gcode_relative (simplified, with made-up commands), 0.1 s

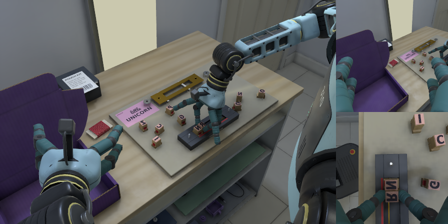R 376 -206 59, 16 37 -92, 92 -40 0, 112, tips 19 -89 118, 19 89 118, -19 16 131, -19 -16 131. L 466 165 319, 54 -77 -34, -83 -54 -12, 112, tips 19 66 131, 19 -66 131, -19 -66 131, -19 66 131. Base. Camera 172 415 720, 32 -65 -68, -89 -45 1

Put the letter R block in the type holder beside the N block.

G4 P0
